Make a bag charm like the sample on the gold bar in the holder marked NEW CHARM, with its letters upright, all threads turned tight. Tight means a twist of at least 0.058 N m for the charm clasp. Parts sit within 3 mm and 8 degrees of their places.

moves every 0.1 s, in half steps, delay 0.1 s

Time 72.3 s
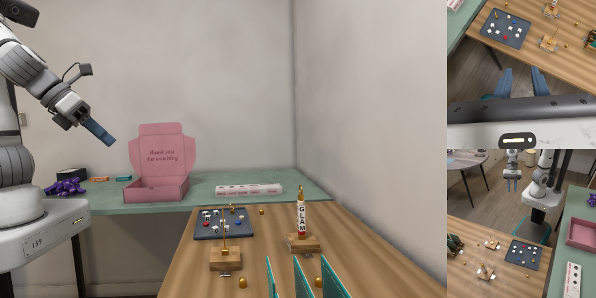C506 R437516409562576521544489411031e331430441

R577524583503512511500
R577524583503512511500
R576524585503512511500
R577522583503512511500
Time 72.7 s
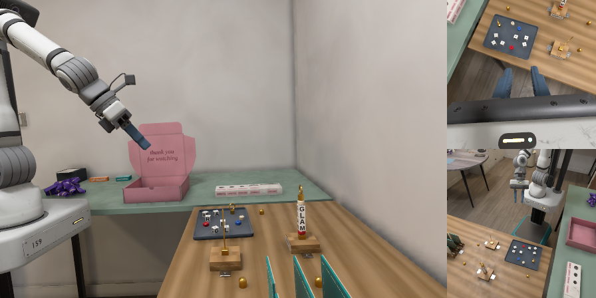C506 R453521425557580518537495407031e340429434

R576522580503512511500
R573522578503512511500
R562518568502510508500
R548514553503508506500
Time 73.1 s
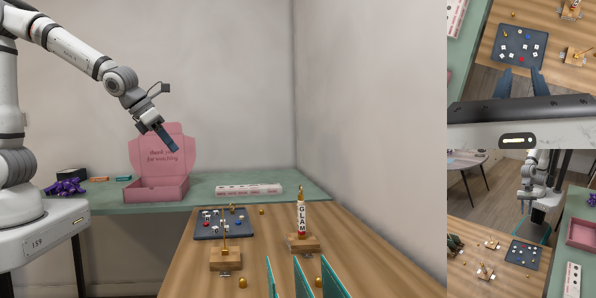C506 R467525441552584515530499405031e356430433

R528508532
R513502514
R503500502500500500500
hold
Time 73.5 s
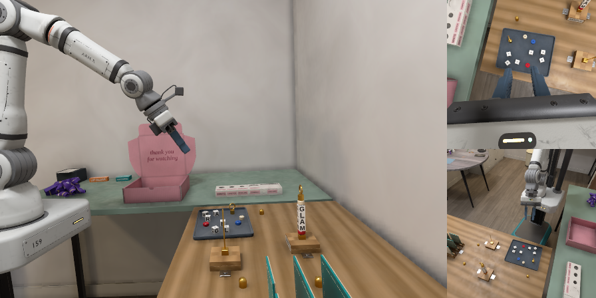C506 R471526445551585515528500404031e361430434

hold
hold
R500504500
R500516500e500516500
R500532500e498534499
